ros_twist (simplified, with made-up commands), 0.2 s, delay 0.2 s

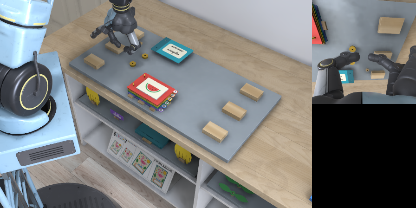R 409 379 86, -3 5 -100, -53 85 6, 20, tips 0 -23 158, 30 124 157, 0 21 160, -30 124 158. Camera 184 -741 973, 21 66 -72, 95 -31 0

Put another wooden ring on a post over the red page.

twist: {linear: {x: 0.000, y: 0.239, z: -0.011}, angular: {x: 0.00, y: 0.00, z: 0.00}}
gripper: {position: 0.020}
thumb: {thumb_x: 0.000, thumb_y: 0.000, thumb_z: 0.000}
index: {index_x: 0.000, index_y: 0.000, index_z: 0.000}
middle: {middle_x: 0.000, middle_y: 0.000, middle_z: 0.000}
ring: {ring_x: 0.000, ring_y: 0.000, ring_z: 0.000}
